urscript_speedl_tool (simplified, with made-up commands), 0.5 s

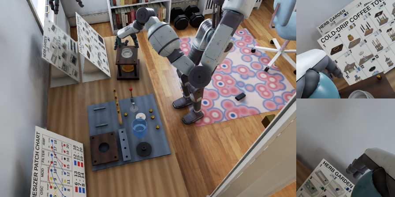R -441 700 1150, 0 100 0, -91 0 -41, 119, tips 21 -14 152, 30 130 154, 6 130 155. L -140 935 1100, -3 100 0, 99 2 17, 79, tips 22 9 153, 21 -127 154, 8 -54 93. Base. Camera 1162, 0 80 60, 100 1 0

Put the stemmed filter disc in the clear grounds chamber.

right: speedl(in_tool([0.000, 0.000, 0.000, 0.00, 0.00, 0.00]), a=5)
right: rq_move(0)
right: set_thumb([0.000, 0.000, 0.000])
right: set_index([0.000, 0.000, 0.000])
right: set_middle([0.000, 0.000, 0.000])
left: speedl(in_tool([-0.117, 0.000, -0.021, 0.00, 0.00, 0.00]), a=5)
left: rq_move(149)
left: set_thumb([0.001, -0.033, -0.001])
left: set_index([0.001, 0.034, 0.000])
left: set_middle([0.000, 0.000, 0.000])
set_base([0.000, 0.000, 0.000])
